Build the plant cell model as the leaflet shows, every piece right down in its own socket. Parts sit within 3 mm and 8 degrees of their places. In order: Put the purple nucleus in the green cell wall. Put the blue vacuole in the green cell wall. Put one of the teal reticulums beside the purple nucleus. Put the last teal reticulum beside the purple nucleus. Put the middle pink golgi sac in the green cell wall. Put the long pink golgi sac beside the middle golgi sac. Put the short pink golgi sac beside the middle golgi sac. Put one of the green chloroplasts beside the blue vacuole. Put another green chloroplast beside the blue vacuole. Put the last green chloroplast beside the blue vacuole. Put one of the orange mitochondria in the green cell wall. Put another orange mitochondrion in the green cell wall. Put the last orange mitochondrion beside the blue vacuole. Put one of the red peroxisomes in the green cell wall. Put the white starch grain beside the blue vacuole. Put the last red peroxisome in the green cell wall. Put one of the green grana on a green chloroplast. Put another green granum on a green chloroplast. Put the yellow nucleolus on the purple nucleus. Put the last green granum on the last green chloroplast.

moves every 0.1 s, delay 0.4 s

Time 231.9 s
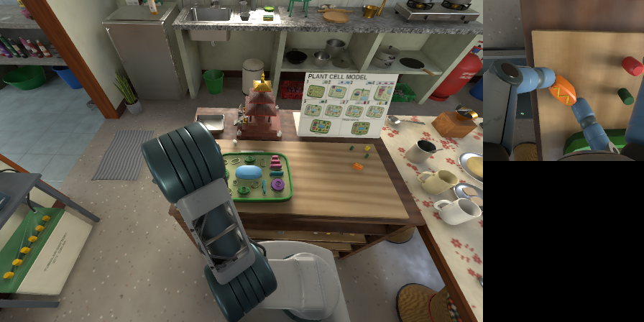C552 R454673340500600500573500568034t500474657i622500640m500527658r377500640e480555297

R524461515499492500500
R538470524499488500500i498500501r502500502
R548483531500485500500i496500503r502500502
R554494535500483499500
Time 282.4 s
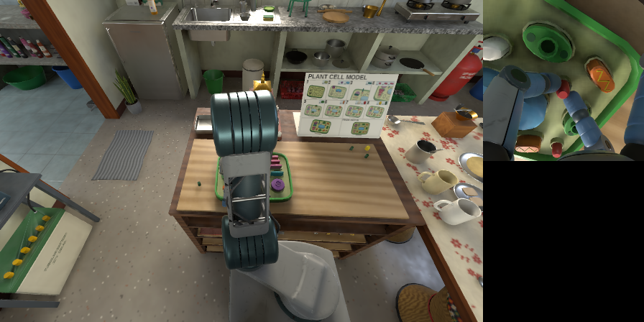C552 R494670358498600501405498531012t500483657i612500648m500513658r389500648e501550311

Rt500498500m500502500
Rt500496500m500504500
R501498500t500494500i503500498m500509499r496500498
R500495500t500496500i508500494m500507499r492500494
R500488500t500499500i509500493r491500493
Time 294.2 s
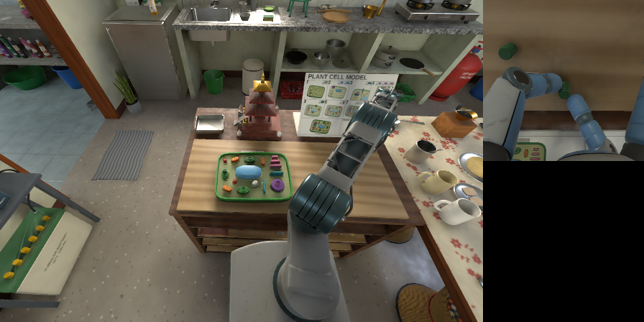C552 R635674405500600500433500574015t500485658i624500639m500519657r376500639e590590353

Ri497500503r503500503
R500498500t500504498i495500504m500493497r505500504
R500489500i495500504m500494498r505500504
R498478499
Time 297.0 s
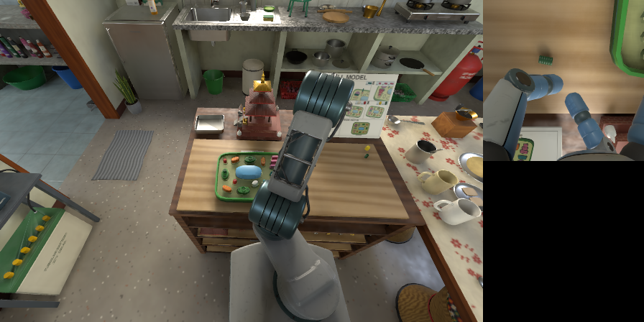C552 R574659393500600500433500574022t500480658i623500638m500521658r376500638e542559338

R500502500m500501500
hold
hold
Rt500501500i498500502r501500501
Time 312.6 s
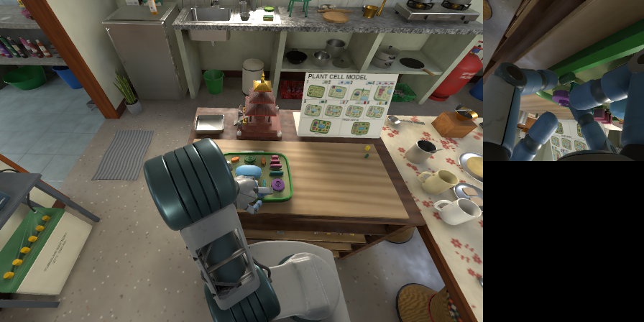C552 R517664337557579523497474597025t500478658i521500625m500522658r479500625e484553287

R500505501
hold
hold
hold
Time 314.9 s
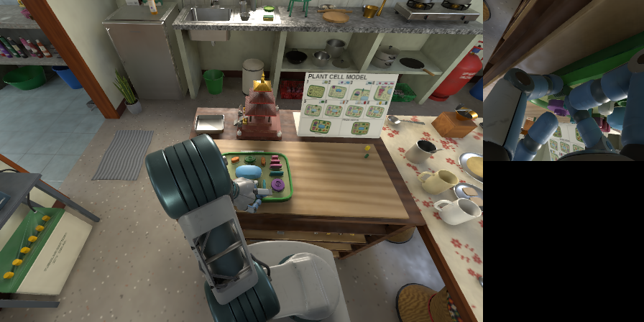C552 R516669338557579523497474597010t500486658i521500625m500515658r479500625e482556292

hold
hold
R500489500
R503478502500500502500
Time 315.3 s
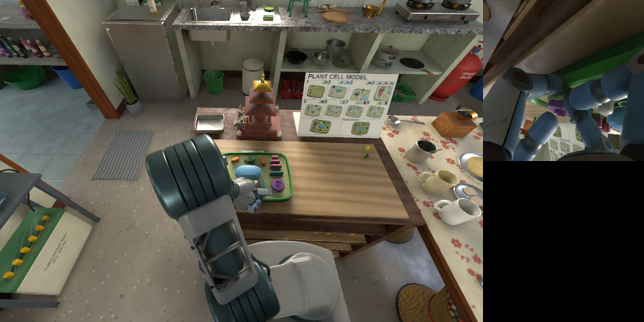C552 R516669338557579523497474597008t500485657i521500625m500513657r479500625e482556292

R518474512497500513500
R535478524494499525500
R549486533493498534500
R554493538493497539500
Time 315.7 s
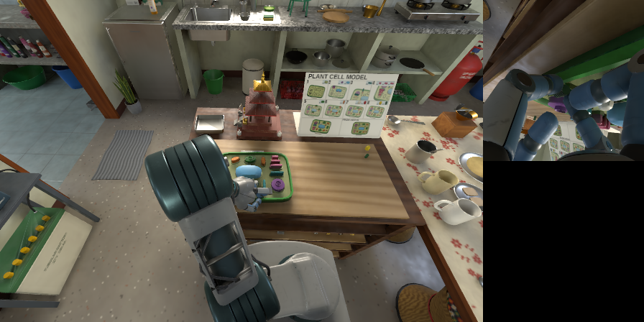C552 R516666338556579523497474597008t500486658i521500625m500513657r479500625e483555290

R557497542494497542500e563509560
R559499543494497542500
R558503537494497540500
R554507535495497538500
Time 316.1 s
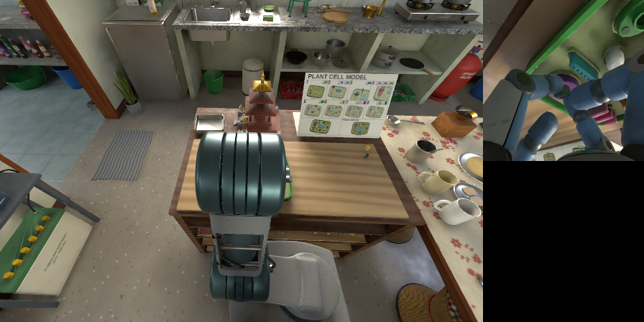C552 R530659348523596517504482598008t500486658i521500625m500513657r479500625e500546286

R546518528496498533500
R537529521497498527500
R521532513498499517500
R509528506500500508500
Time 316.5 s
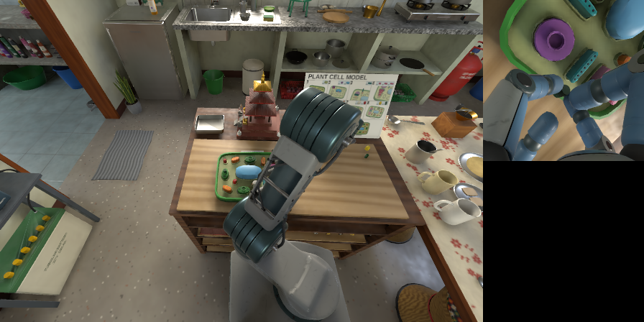C552 R552659364466594508507494600008t500486658i521500625m500513657r479500625e532553313

R500518501
R499510500
R501506500
R500504500
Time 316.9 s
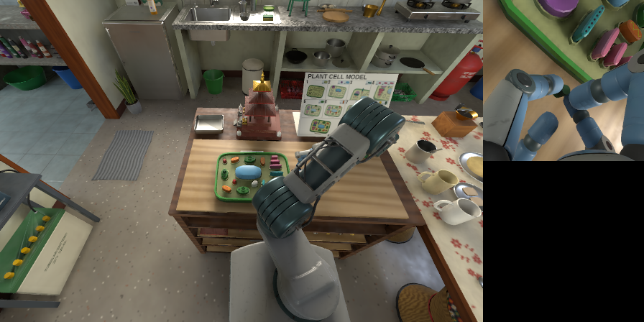C552 R564669371438579502505501600008t500486658i521500625m500513657r479500625e570572331

R501503500
R502502500
R502502500t500500499m500501501
R502502500t500500498
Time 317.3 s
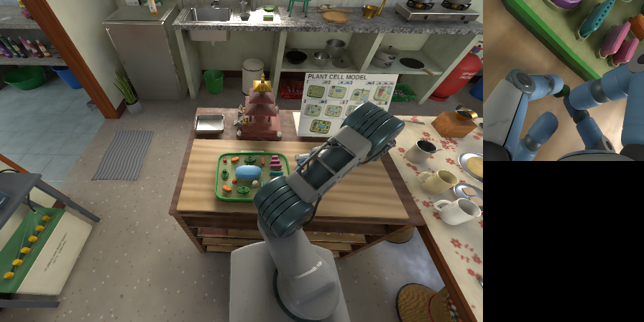C552 R565674372437578504505500600008t500486658i521500625m500513657r479500625e574575333

R502502500m500502502
Rt500501498
Rt500502499m500499500
Rt500501500
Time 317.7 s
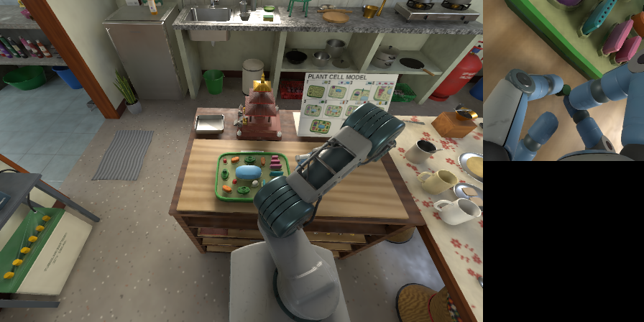C552 R565674372437578504505500600009t500486658i521500625m500514657r479500625e574576333

Rt500500501m500498499
Rt500499502m500497497
R500493500t500499503m500496497
R500483500
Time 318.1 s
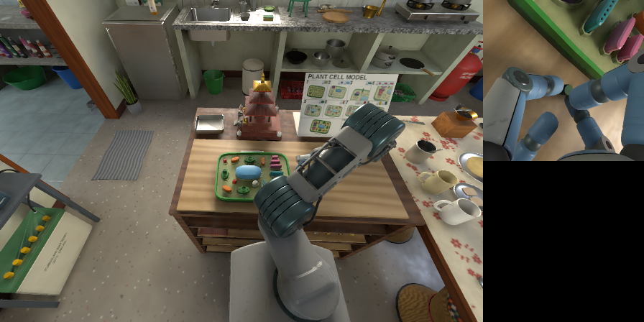C552 R566675372437578504505500600010t500487656i521500625m500515659r479500625e575576333

R500474500t500501501m500497498
R500469500t500503499m500498499
R499476500t500504496m500499500
R500489500t500503495m500501502
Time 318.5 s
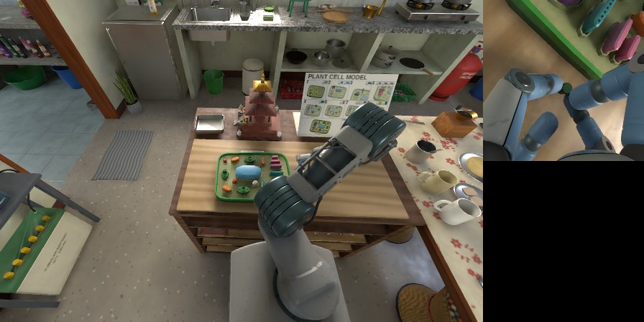C552 R566673372437578504505500600009t500485659i521500625m500513657r479500625e574576333

Rt500501496m500502502
Rt500501496m500501502
Rt500499501m500501500
Rt500499502m500500499
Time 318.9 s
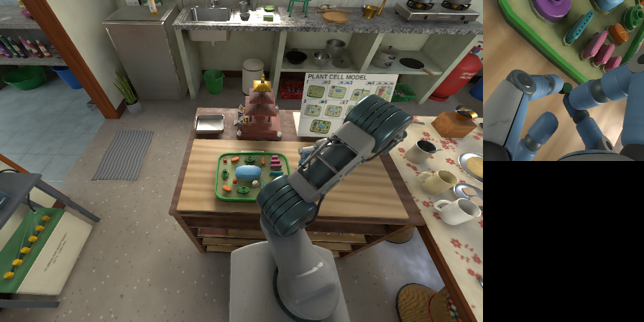C552 R566662372438578504506500600007t500487658i521500625m500513657r479500625e572569331

R499500500500500497500t500499503m500499499
R499498500499500490500t500499502
R498496500499500482500
R497495501499500476500
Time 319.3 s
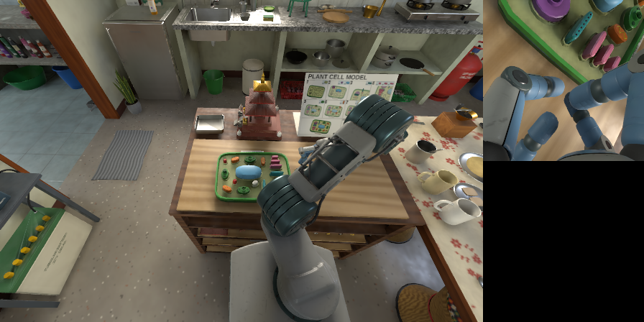C552 R566662372437578504505500600008t500487655i521500625m500514658r479500625e573569331

R497495500499500472500
R497495500499500470500
R497495500498500472500e441488484
R498495500498500476500e454493488
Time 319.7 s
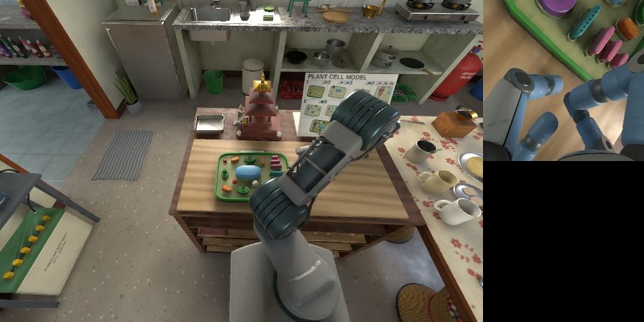C552 R566662372452588503506500600009t500486658i521500625m500514658r479500625e563565329

R499496500499500482500e469497493
hold
hold
hold
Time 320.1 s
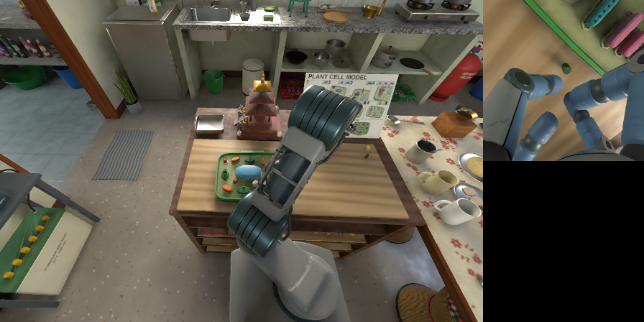C552 R566660372488599501505500600009t500486658i521500625m500514658r479500625e538558323

hold
Rt500498501i502500503m500502501r498500503
Rt500482506i518500520m500518506r482500519
Rt500456508i554500532m500546508r446500531
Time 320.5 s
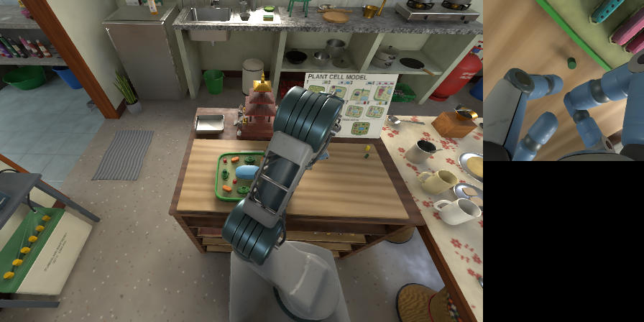C552 R566660372499600500506500600009t500486658i521500625m500514658r479500625e530557321

Rt500439503i587500517m500564503r417500520
Rt500443496i584500498m500564495r419500500
Rt500460491i553500487m500543491r444500485
Ri524500487r471500484
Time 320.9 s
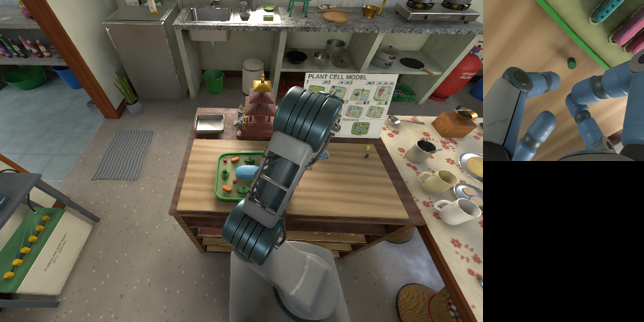C552 R566660372499600500505500600026t500476661i528500636m500522661r471500636e530557321

Ri510500492
Rm500503499r494500495
Rt500506500i504500497m500500499r497500497
Rt500523506m500484505r498500498
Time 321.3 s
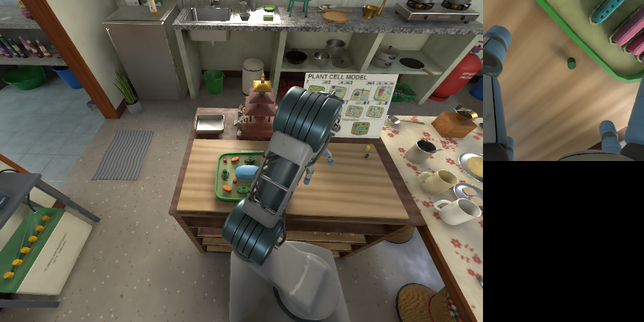C552 R566660372500600500505500600158t500411659i615500645m500588660r386500646e530557321

Rt500528506m500484505
Rt500528504m500484504
Rt500528501m500484503
Rt500528498m500484502
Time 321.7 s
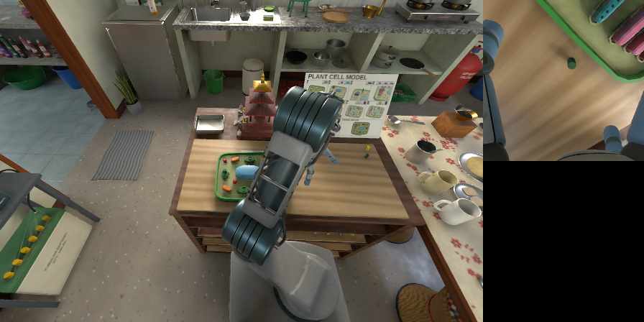C552 R566659372500600500505500600160t500410658i622500639m500592657r377500639e530557321

Rt500528496m500484502
Rt500524495m500484501
Rm500484500
Rt500508498m500484500
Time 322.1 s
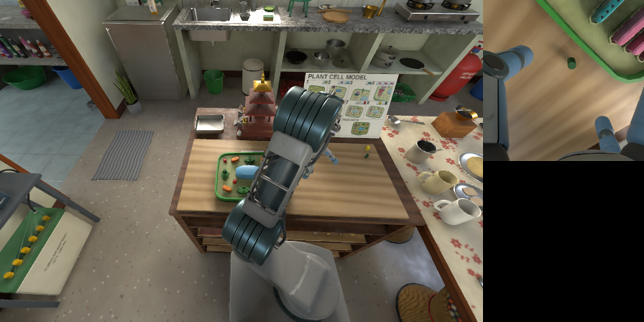C552 R566660372500600500505500600107t500447663i623500639m500573663r376500638e530557321

Rm500484499
Rm500484498
Rm500484498
R497501500500498501500t500495500i501500499m500487494
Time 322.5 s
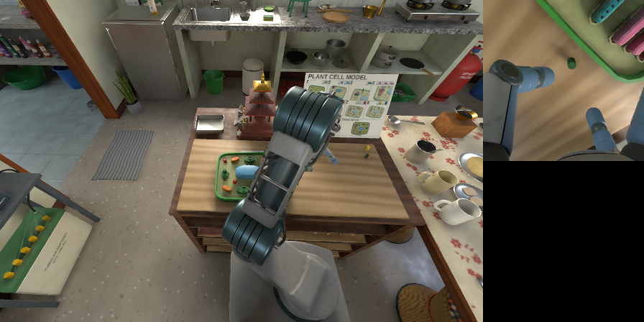C552 R566660372499600500506500600061t500474658i623500639m500554664r376500638e530557321

R491502501500494505500
R487505502500493508500
R491511502500495506500
R496513501
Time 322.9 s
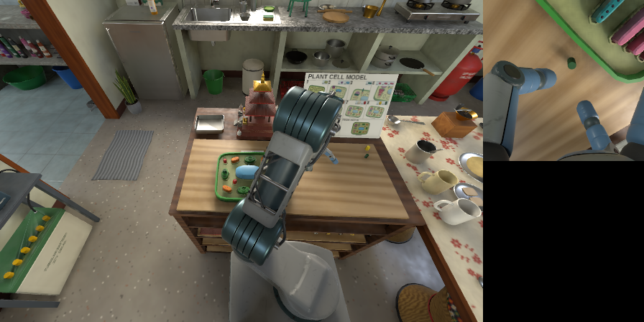C552 R566660372499600500505500600041t500476658i623500639m500535662r376500638e530557321

R499508500500499501500
hold
hold
R500507500t500504500m500497500
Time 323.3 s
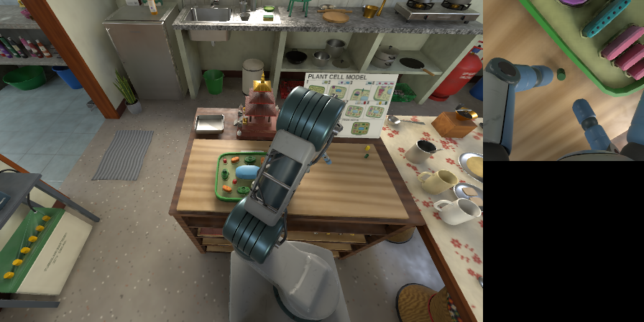C552 R561663372491600500497500600039t500471658i624500638m500529657r376500638e532558323

R500515500t500506500m500495500
R500521500
R500520500t500506500m500495500
R500515500t500506500m500495500
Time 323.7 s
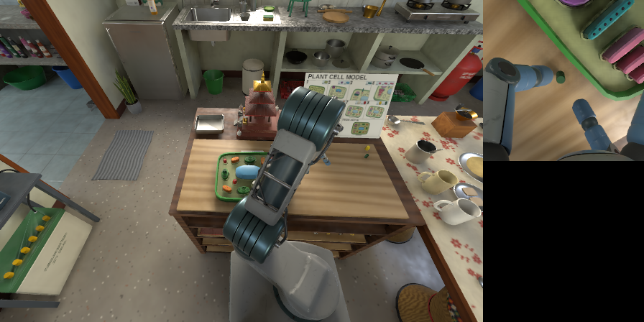C552 R561664373491600500497500600039t500471658i624500638m500529657r376500638e533559324

R500509500t500506500m500495500
R500504500t500506500m500495500
R500502500t500506500m500495500
Rt500506500m500495500
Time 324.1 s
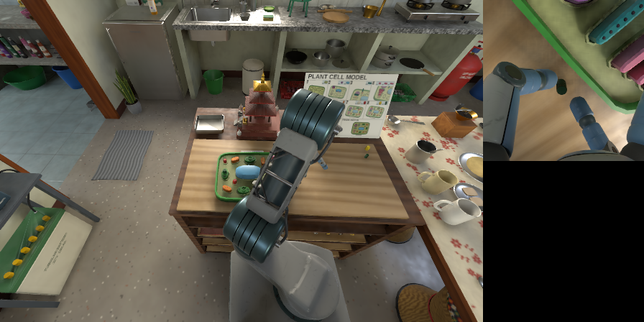C552 R561672372491600499497500600027t500478658i624500638m500524657r376500638e535562326

Rt500506500m500495500
Rt500506500m500495500
Rt500503498i500500501m500497498r501500501
Rt500503497i496500504m500495497r504500503
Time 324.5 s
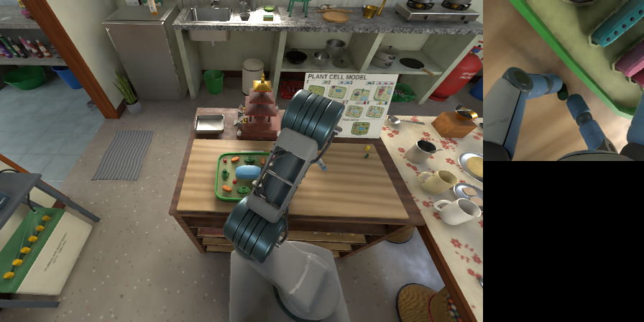C552 R561674373491600500497500600014t500485658i624500638m500518657r376500638e536563327

Ri494500505r505500504
R500498500i494500505r505500504
R500490500r503500503
R499481500i494500504r503500503
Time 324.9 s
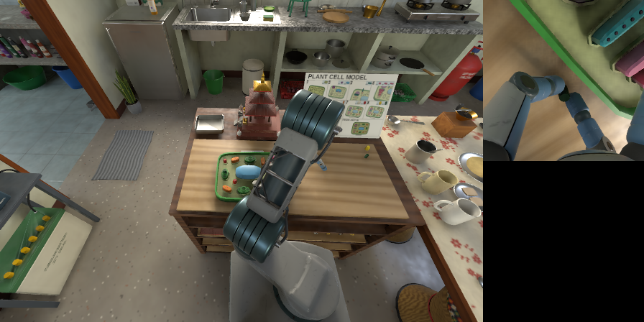C552 R561674373491600500497500600009t500488658i624500638m500517658r376500638e536563327

R491471502500498500500i494500504r504500503
R480465505500496500500i495500504r506500505
R464472510500493500500
R452484513500490500500
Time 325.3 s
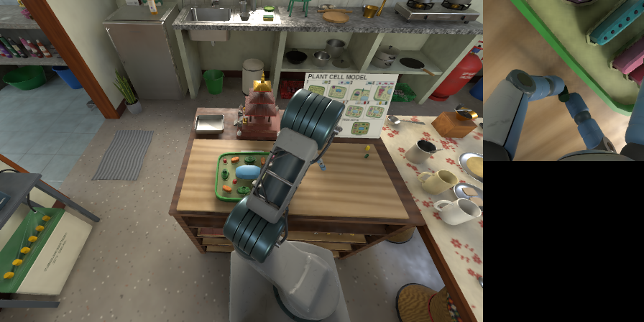C552 R561671373491600500497500600009t500488657i618500643m500516657r382500643e535562327

R445494515500489500500e474501499
R444498515499489500500r499500499e475505503
R444500515500489500500e476505504
R446500515500489501500
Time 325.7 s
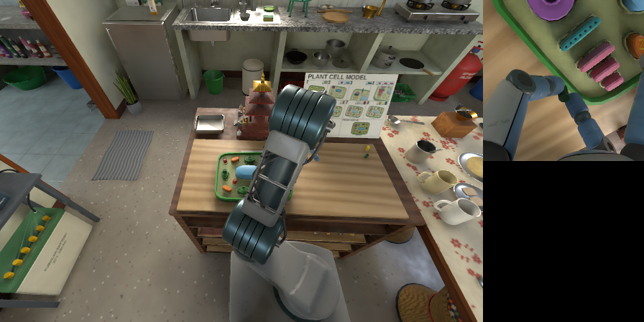C552 R550659376491600500489500599009t500488657i612500648m500516657r387500647e528557323

R452500513500490501500r501500501
R460501511500492501500
R474505507501495500500
R486508504501497500500r498500498
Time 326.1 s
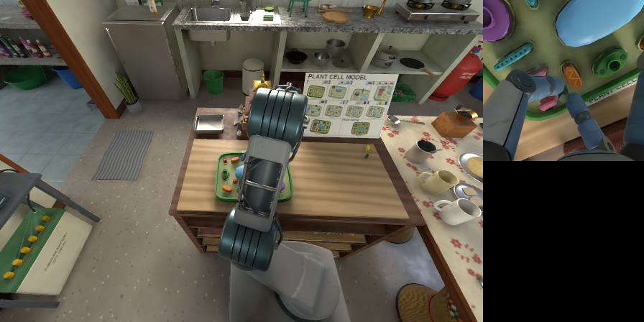C552 R527658382492600498473500596009t500488657i612500648m500516657r387500647e517558323

Rr496500497
R499502501
Rr501500500
Rr500500499
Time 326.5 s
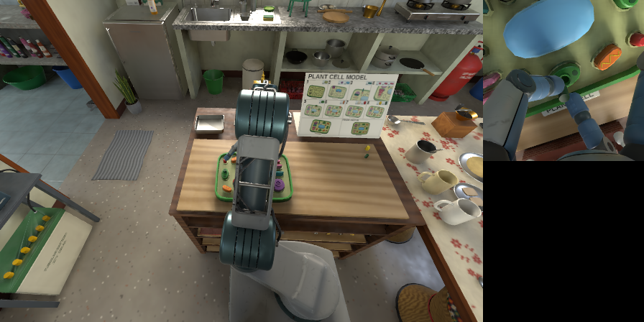C552 R512660387492600497463500593009t500488657i612500648m500516657r388500648e511559326

R500500499501500501500
R500503498505500503500r503500502
R500505497508500504500
R500506497506500503500
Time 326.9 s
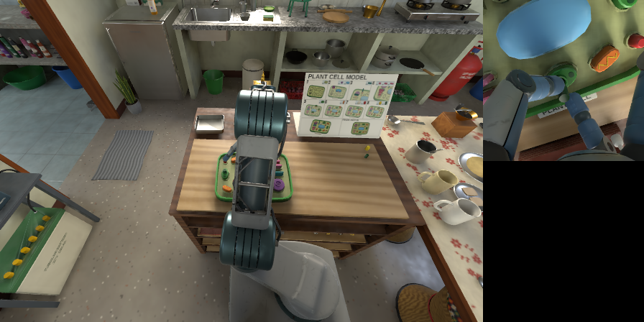C552 R511661387492600497463500593009t500488657i612500648m500516657r385500646e510560327

R500506498503500501500
R501507500
R501506500
R500505500
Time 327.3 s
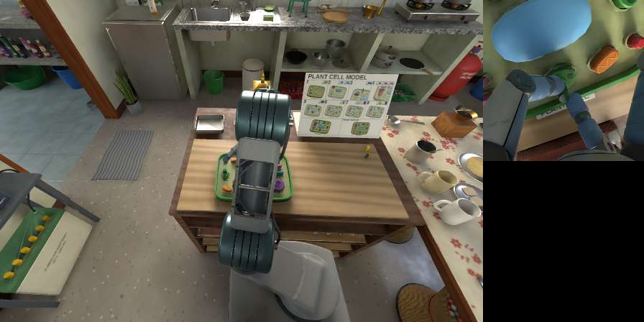C552 R511662386488599504463492593009t500488657i612500648m500516657r388500647e511559324

R500504500
hold
hold
hold
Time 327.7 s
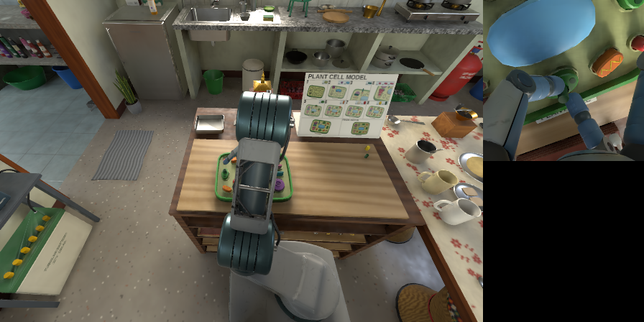C552 R511665386488599506463490592008t500488657i612500648m500516657r389500648e511559324

Rt500501500m500498499
R500501501500499500500t500499500m500499500
Rt500498500m500502500
R500500500t500496500m500505500
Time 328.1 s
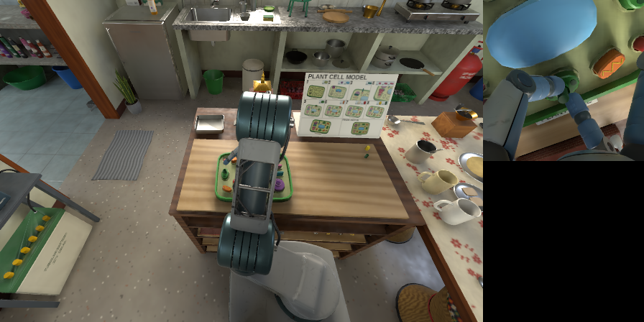C552 R511666386488599506463490592008t500488657i612500648m500516657r389500648e511559324

R500498500t500495500m500505500
R500496500m500503500
R500488500t500495500i504500497r495500497
R500482500500501500500i508500494r492500494
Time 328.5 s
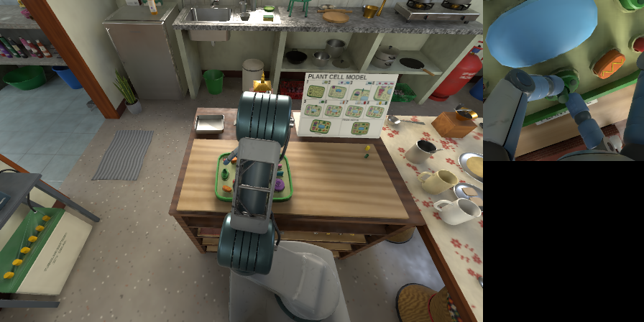C552 R511666386488599506462490592011t500487657i612500648m500517657r389500648e511560324

R500486500i509500492r490500493
Ri508500493r493500494
Rr495500495
Ri503500497
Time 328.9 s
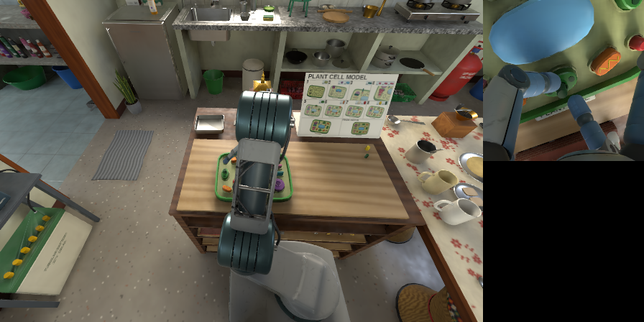C552 R511662386488599506462490592020t500481657i614500647m500521657r386500647e511559323

R502499500t500494500i502500498m500506500r498500498
R512500501t500488500m500511500
R525500504500499499500r499500499
R541500506500499498500m500507500
